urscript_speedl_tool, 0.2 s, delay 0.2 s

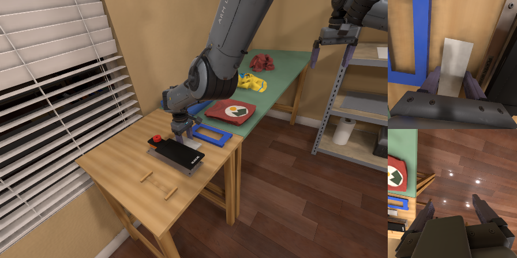R 472 278 711, 0 100 0, 97 0 -24, 94. L -110 559 687, 0 100 0, -63 0 -78, 55. Base. Camera 575, -7 58 81, 99 12 0

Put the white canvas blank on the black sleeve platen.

speedl(in_tool([0.000, 0.000, 0.000, 0.00, 0.00, 0.00]), a=5) # right
rq_move(0) # right
speedl(in_tool([0.001, 0.000, -0.084, 0.00, 0.00, 0.00]), a=5) # left
rq_move(116) # left
set_base([0.000, 0.000, 0.00])
